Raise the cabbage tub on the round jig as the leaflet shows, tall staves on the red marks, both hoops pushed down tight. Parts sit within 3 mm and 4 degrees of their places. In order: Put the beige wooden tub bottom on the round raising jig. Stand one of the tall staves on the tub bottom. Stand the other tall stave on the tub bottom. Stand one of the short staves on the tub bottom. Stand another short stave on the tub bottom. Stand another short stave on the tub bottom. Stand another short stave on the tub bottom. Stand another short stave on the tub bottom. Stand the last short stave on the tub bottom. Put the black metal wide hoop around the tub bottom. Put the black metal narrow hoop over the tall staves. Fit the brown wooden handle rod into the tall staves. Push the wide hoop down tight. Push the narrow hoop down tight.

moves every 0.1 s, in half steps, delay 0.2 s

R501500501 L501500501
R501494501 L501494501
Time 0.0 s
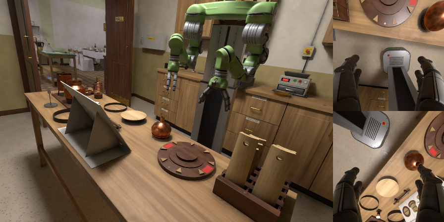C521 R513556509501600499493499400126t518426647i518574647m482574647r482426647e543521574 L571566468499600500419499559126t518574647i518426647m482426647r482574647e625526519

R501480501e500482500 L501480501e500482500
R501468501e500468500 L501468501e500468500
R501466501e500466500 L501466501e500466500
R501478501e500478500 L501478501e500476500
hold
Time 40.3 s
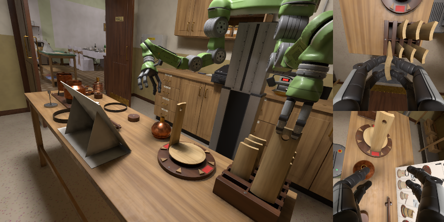C521 R485554468517578440437462432083t518450647i518550647m482550647r482450647e544520533 L586545359496600495558506581005t518510645i518490645m482490646r482510646e621495431

L422498565501440502500e467496526
L432502565501438502500e468502524
L442500562501438502500e474502525
L450504563501438502500e480500526
L463506564500438500500e485504527
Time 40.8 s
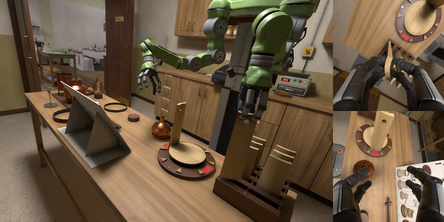C521 R484554468517578440437462432083t518450647i518550647m482550647r482450647e544520533 L565544376500600494505506600004t518510645i518490645m482490646r482510646e613495440

L473508564500438500500e491506527
L480510563501438502500e495510526
Re497498500 L485512562501440502500e497516525
L487518558500446500500e497516522
L485522552500456500500e496510518
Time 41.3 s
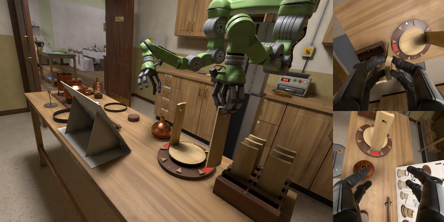C521 R484554468517578440437462432083t518450647i518550647m482550647r482450647e544520533 L556547393503600495448506585004t518510645i518490645m482490646r482510646e611498448

L484526538503474500500e494510512
L486526524
L493516510
hold
L503500500
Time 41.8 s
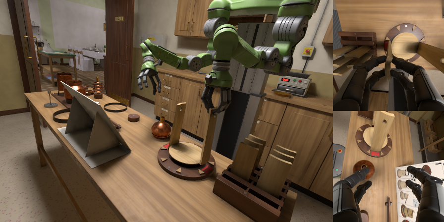C521 R484554468517578440437462432083t518450647i518550647m482550647r482450647e544520533 L551553404505600496428506569004t518510645i518490645m482490646r482510646e610501451

hold
hold
hold
hold
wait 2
L504498499
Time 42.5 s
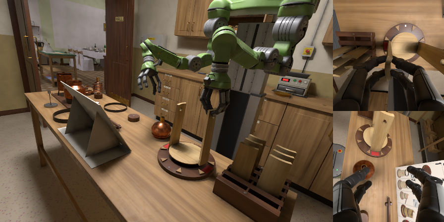C521 R484554468517578440437462432083t518450647i518550647m482550647r482450647e544520533 L551554404504600496428506569004t518510645i518490645m482490646r482510646e610501451

hold
hold
hold
L500504503499500498500
L499510506
L499512506499500498500
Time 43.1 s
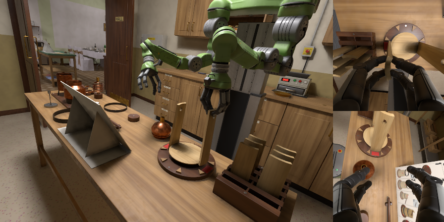C521 R484554468517578440437462432083t518450647i518550647m482550647r482450647e544520533 L551554404505600496428506569004t518510645i518490645m482490646r482510646e610501451

L499510506
L500506503
L501502502
hold
hold
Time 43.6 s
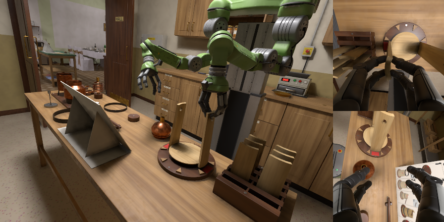C521 R484554468517578440437462432083t518450647i518550647m482550647r482450647e544520533 L550557405506600496428507569004t518510645i518490645m482490646r482510646e610502452

hold
hold
L503500500
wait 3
L502498503
L501500504
L500506503
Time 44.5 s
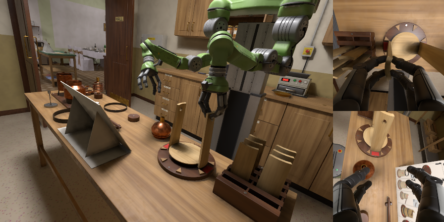C521 R484554468517578440437462432083t518450647i518550647m482550647r482450647e544520533 L550557405506600496428507569004t518510645i518490645m482490646r482510646e610503452

L501512502
L501508502
L501504504
L499500506
hold
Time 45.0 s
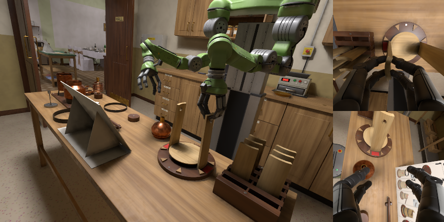C521 R484554468517578440437462432083t518450647i518550647m482550647r482450647e544520533 L549560405506600496428507569004t518510645i518490645m482490646r482510646e610504452

L501498502
hold
L503500500
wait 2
Lt500483491i500526486m500527485r500474486
Lt500501500i500501500m500501500r500499500
Li500499500m500499500r500501500
Lt500501500i500499500m500499500r500501500
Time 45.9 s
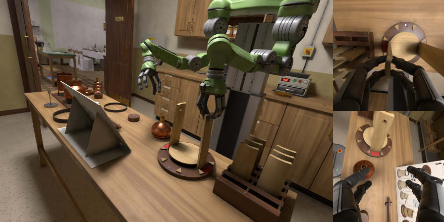C521 R484554468517578440437462432083t518450647i518550647m482550647r482450647e544520533 L549560406506600496428507569006t518511645i518489646m482489647r482511646e609503452

Lt500501500i500499500m500499500r500501500
Lt500502500i500498500m500498500r500502500
Lt500505500i500495500m500494500r500505500
Lt500506500i500495500m500494499r500506499
Lt500503501m500496500r500504500
hold
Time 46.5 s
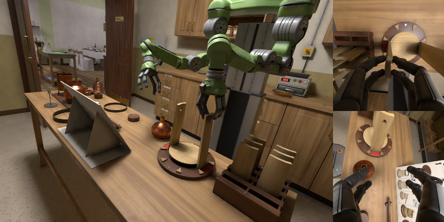C521 R484554468517578440437462432083t518450647i518550647m482550647r482450647e544520533 L549560406506600496428507569016t518516646i518484646m482484647r482516647e609504452

L503498500t501500500
L504498499
L506498498t500501500
L506500498
L506488498
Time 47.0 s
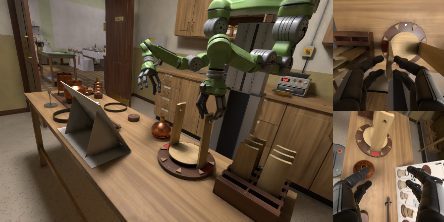C521 R484554468517578440437462432083t518450647i518550647m482550647r482450647e544520533 L549560405506600496428507569021t519518646i518482646m482481647r482519647e610504452

L506468498
L511458491500512500500
L525460480500532500500
L541472468500548500500
L551490461501558502500
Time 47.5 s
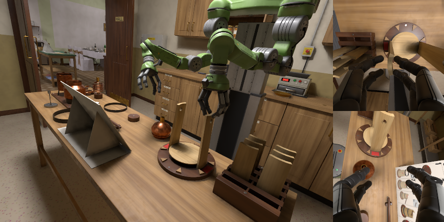C521 R484554468517578440437462432083t518450647i518550647m482550647r482450647e544520533 L551553404505600495433507574021t518519647i518482646m482481647r482519647e611501451

L554508458501562502500
L554520458500562500500
L551528461500562500500
L548534463500564500500
L549536465500564500500
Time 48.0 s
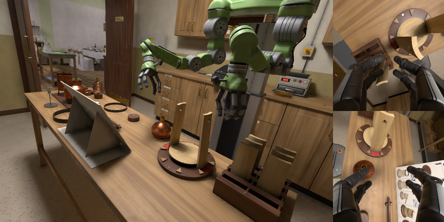C521 R484554468517578440437462432083t518450647i518550647m482550647r482450647e544520533 L565554393501600494482506598021t518519647i518482646m482481647r482519647e619507450

L547536466500564500500
L546536467500562500500
L546536467499562498500
L539538472497554500500
L530538480498540501500
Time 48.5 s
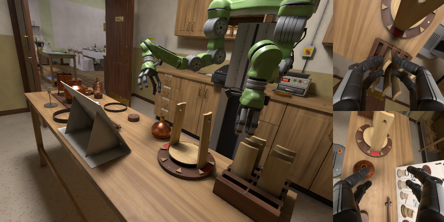C521 R484554468517578440437462432083t518450647i518550647m482550647r482450647e544520533 L577564383497600495541506591021t518519647i518482646m482481647r482519647e624516447

L519536488500524500500
L508536497
L503528500
hold
hold
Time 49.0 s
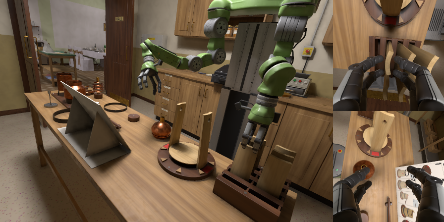C521 R484554468517578440437462432083t518450647i518550647m482550647r482450647e544520533 L582575379496600496563506577021t518519647i518482646m482481647r482519647e626521446

hold
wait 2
Lt500495500i500504500m500506500r500495500
hold
Lt500495500i500504500m500506499r500495500
Lt500495500i500504500m500506499r500495500
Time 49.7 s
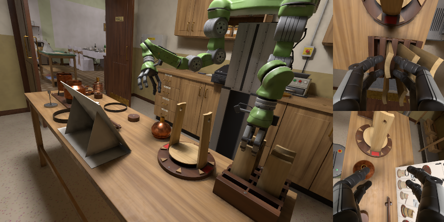C521 R484554468517578440437462432083t518450647i518550647m482550647r482450647e544520533 L582575379496600496563506577018t518516647i518483646m482483647r482517647e626521446

Lt500495500i500504500m500506500r500495500
Lt500495500i500504500m500501500r500495500
Lt500494497i500509497m500509496r500490496
Lt500481489i500528485m500529483r500472484
L501500502t500470480i500542470m500543468r500458469
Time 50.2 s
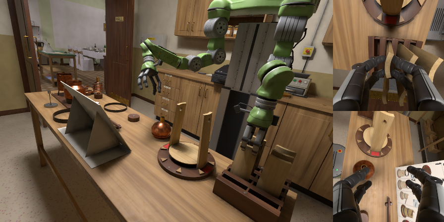C521 R484554468517578440437462432083t518450647i518550647m482550647r482450647e544520533 L582575379496600495563506577009t518511647i518487647m482487648r482512647e626521446

Lt501468477i500545464m500546463r500455464
Lt501469478i500544465m500545464r500456465
Lt501469479i500544466m500545465
L501486502
L501464502
L501442502
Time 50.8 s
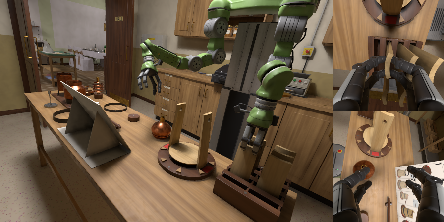C521 R484554468517578440437462432083t518450647i518550647m482550647r482450647e544520533 L582575379496600496563506577004t518509645i518488645m482489646r482510646e626521447

L501424502
L479424506500504500500
L440440511500510500500
L408460515500516500500
L392476520500518500500
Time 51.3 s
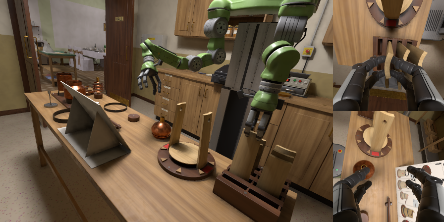C521 R485554468517578440437462432083t518450647i518550647m482550647r482450647e544520533 L579559380496600495565507576004t518508645i518488645m482489646r482510646e622512444

L388482526500520500500
L389484530500522500500
L391488536500526503500
L396496545500530503500
L403504555500534503500
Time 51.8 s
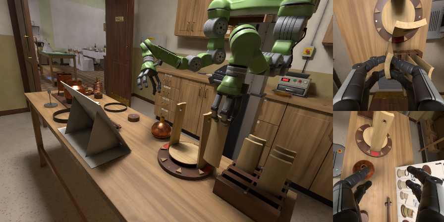C521 R484554468517578440437462432083t518450647i518550647m482550647r482450647e544520533 L548553386496600496578505562004t518508645i518488645m482489646r482510646e605504440

L408514564500538503500
L413524570500540503500
L418530574500542503500
L432532573500538503500
L452536565500532503500
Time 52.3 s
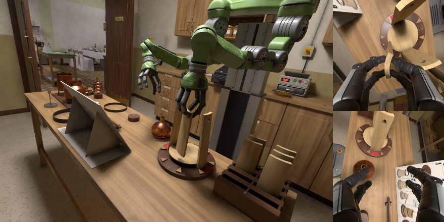C521 R484554468517578440437462433083t518450647i518550647m482550647r482450647e545520533 L522557402495600498595505532004t518508645i518488645m482489646r482510646e590501444

L479536549500522503500t501470480r500457466
L508532530500510503500
L518522514
L514510505
hold
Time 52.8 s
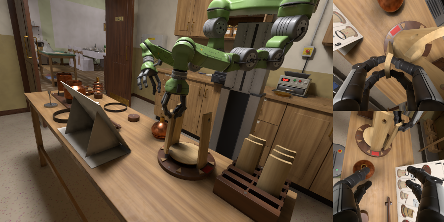C521 R484554468517578440437462433083t518450647i518550647m482550647r482450647e545520533 L514567415494600499599506511004t518509645i518488645m482489646r482510645e588506449

hold
hold
L503498500
hold
hold
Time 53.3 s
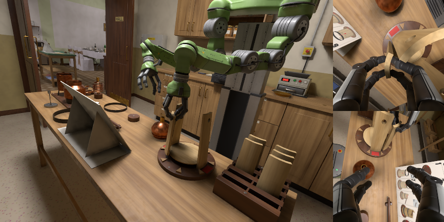C521 R484554468517578440437462432083t518450647i518550647m482550647r482450647e544520533 L514567415494600499599506511004t518509645i518488645m482489646r482510645e588506449

hold
L504498499
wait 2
L504496502
Li500545465
L506498501500502500500
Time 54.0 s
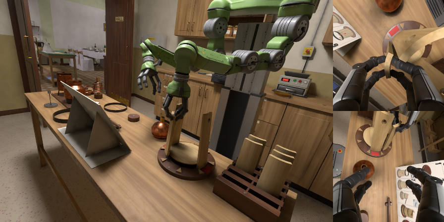C521 R484554468517578440437462432083t518450647i518550647m482550647r482450647e544520533 L515567415494600499599506512004t518509645i518488645m482489646r482510645e589507449

L508504501500504500500
L511510504501506502500
L509512505
L508512504
L507508502
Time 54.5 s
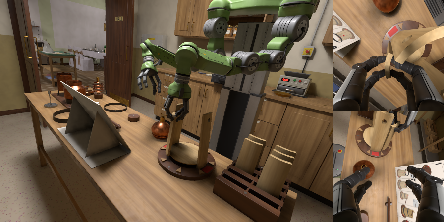C521 R484554468517578440437462432083t518450647i518550647m482550647r482450647e544520533 L516569416493600500599507508004t518509645i518488645m482489646r482510645e590508450

hold
hold
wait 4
L503500500
L503502498t500471481
L504508499
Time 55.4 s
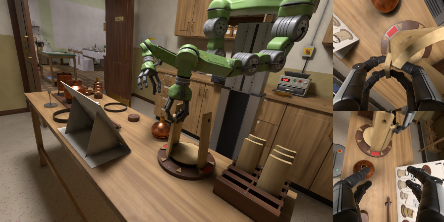C521 R484554468517578440437462432083t518450647i518550647m482550647r482450647e544520533 L516571416493600500599507508004t518509645i518488645m482489646r482510645e590509450

L503510500
L506508501
L507502500
L508500501
L508498501
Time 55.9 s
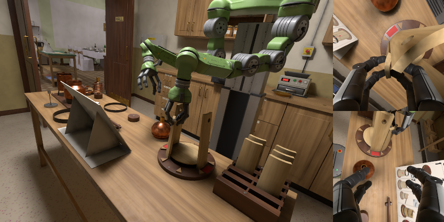C521 R484554468517578440437462432083t518450647i518550647m482550647r482450647e544520533 L517573416493600500599507508004t518509645i518489645m482489646r482510645e591510450

L506498501
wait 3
L503500500t501477487i500537476m500537476r500465477
Lt500492496i500514494m500514494r500487494
Lt500501500i500500501m500500501r500500501
Lt500501500i500499500m500499500r500501500
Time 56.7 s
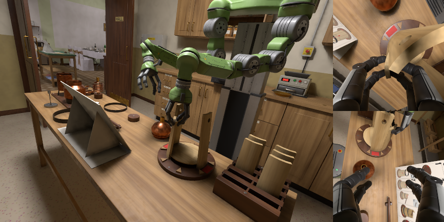C521 R484554468517578440437462433083t518450647i518550647m482550647r482450647e544520533 L517573416493600500599507508005t518509645i518488646m482489646r482510646e591511450

Lt500501500i500498500m500498500r500501500
Lt500501499i500498499m500498499r500501499
Lt500504500i500496500m500496500r500505500
L503498500t501506500i500495500m500495500r500506500
Lt501505501
Li500499500
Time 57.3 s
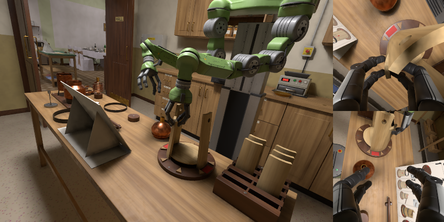C521 R484554468517578440437462432083t518450647i518550647m482550647r482450647e544520533 L517574416493600500599507508014t518514645i518484646m482485646r482515646e591511450

hold
L500498500t500501500
hold
L498498501
L498496501
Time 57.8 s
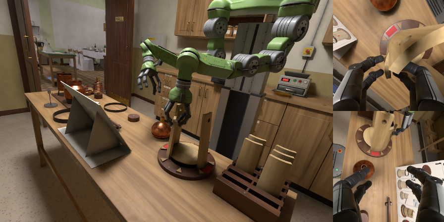C521 R484554468517578440437462433083t518450647i518550647m482550647r482450647e544520533 L517573416493600500599507508020t518518646i518482646m482481646r482519646e591510450

L500478500
L505462494500498500500
L516454468500490500500
L526456439500480500500
L538460412500474500500
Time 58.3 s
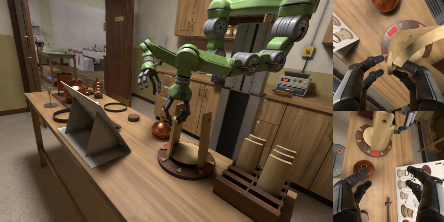C521 R484554468517578440437462433083t518450647i518550647m482550647r482450647e544520533 L517568415493600500599507510021t518518646i518482646m482481646r482519646e591507449

L551464403500472500500
L565470404500472500500
L580480413499474498500
L595490427499478498500
L605498439499480498500e553520484
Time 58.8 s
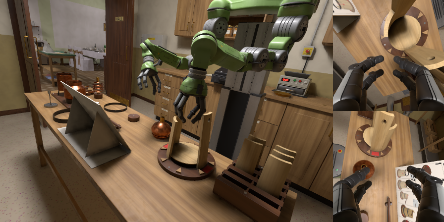C521 R484554468517578440437462432083t518450647i518550647m482550647r482450647e544520533 L530559390493600498594507534021t518518646i518482646m482481646r482519646e597502438

L611504450499480498500e555528490
L613510456499480498500
L613516460502482499500
L614518465502482499500
L614520468499482498500
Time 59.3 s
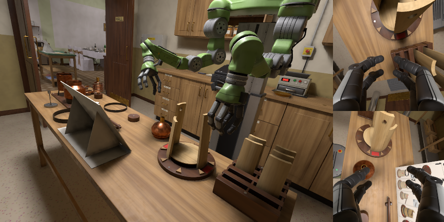C521 R484554468517578440437462432083t518450647i518550647m482550647r482450647e544520533 L559560375494600496585507551021t518518646i518482646m482481646r482519646e613509436

L612522469499482498500
L606524471500484500500
L597528475502486499500
L574532481500488497500
L549534488499492498500
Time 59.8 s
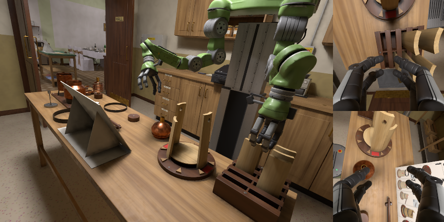C521 R484554468517578440437462432083t518450647i518550647m482550647r482450647e544520533 L589566366494600496576507565021t518518646i518482646m482481646r482519646e627515438

L524534494499496498500
L508532501
L501518502
hold
hold
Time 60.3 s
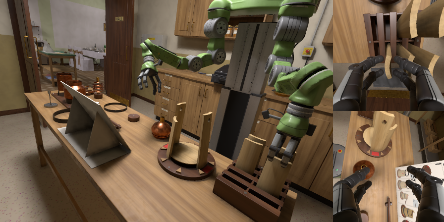C521 R484554468517578440437462432083t518450647i518550647m482550647r482450647e544520533 L598575364496600496573506569021t518518646i518482646m482481646r482519646e630518438

hold
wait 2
L500498503
hold
L500498503
hold
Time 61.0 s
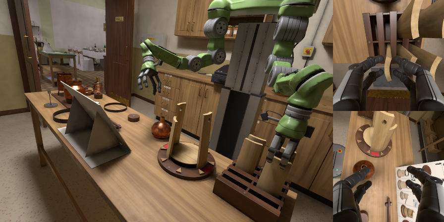C521 R484554468517578440437462432083t518450647i518550647m482550647r482450647e544520533 L598575364496600496573506568021t518518646i518482646m482481646r482519646e630518438

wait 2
Lt500496500i500504500m500504500r500496500
hold
Lm500504500r500496500
Lt500496500i500504500m500504500r500496500
Li500504500m500504500r500496500
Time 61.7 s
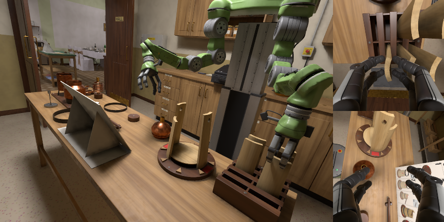C521 R484554468517578440437462432083t518450647i518550647m482550647r482450647e544520533 L598575364496600496573506568014t518515646i518485646m482485646r482515646e630518438

Lt500496500m500504500r500496500
Lt500501500i500499500m500502500r500495500
Lt500494497i500510496m500510496r500490496
L501500502t500481490i500529484m500529484r500472484
Lt500469481i500542470m500543469r500459469
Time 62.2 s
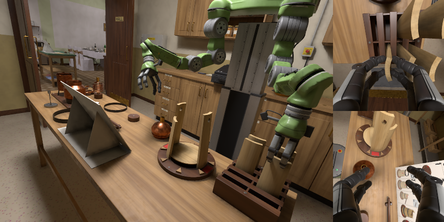C521 R484554468517578440437462432083t518450647i518550647m482550647r482450647e544520533 L598575364496600496573506568009t518512646i518487646m482487647r482511647e630518438

Lt500468479i500544466m500545465r500456465
Li500543467m500544466r500457466
L501484502r500458467
L501462502
L501440502e498480494
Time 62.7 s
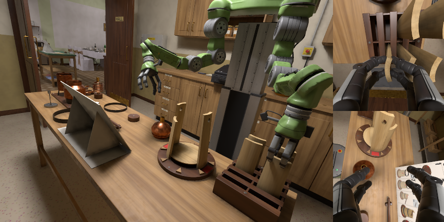C521 R484554468517578440437462432083t518450647i518550647m482550647r482450647e544520533 L598574364496600496573506568005t518510645i518490645m482489645r482510645e630518438

L501422502e494474489
Re499500498 L476426508500492500500e485466491
L433452521500478500500
L400478531502468499500
L388490536502462499500
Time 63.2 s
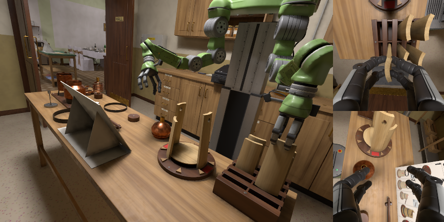C521 R485554468517578440437462432083t518450647i518550647m482550647r482450647e544520533 L591558366496600495567507574005t518510645i518490645m482489645r482509645e626511437

L386494535501462502500
L387496537500462503500
L389498540498462501500
L390500544498462501500
L394504549500462503500e438484505
